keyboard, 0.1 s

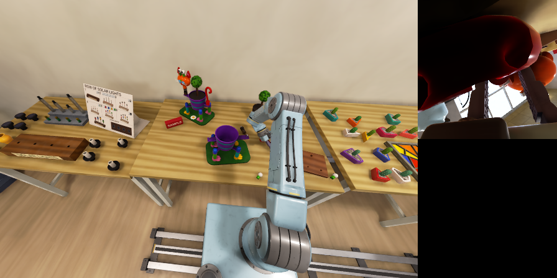R 371 667 478, 51 55 -66, 85 -22 47, 35. Base. Camera 693, 0 78 63, 100 0 0

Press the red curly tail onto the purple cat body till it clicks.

> x17
